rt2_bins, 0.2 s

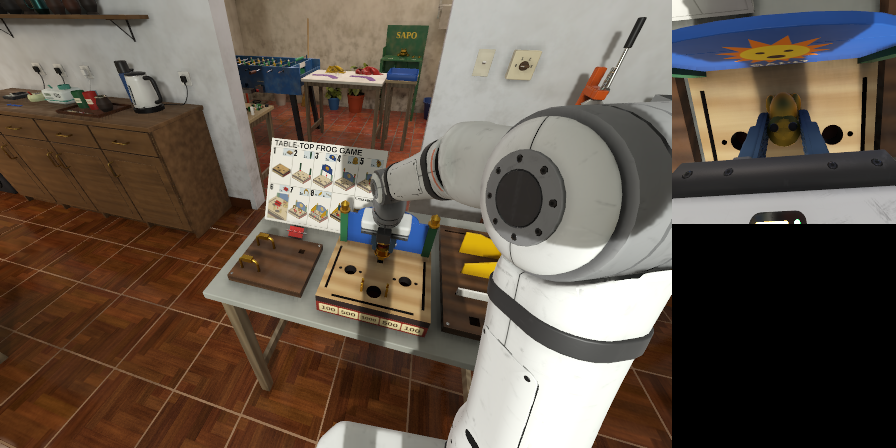R 527 121 115, 23 -3 -97, -11 -99 0, 33. Base. Camera 8 164 603, 76 12 -63, 16 -99 0

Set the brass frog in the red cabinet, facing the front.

0 129 129 126 129 125 128 255 128 128 128
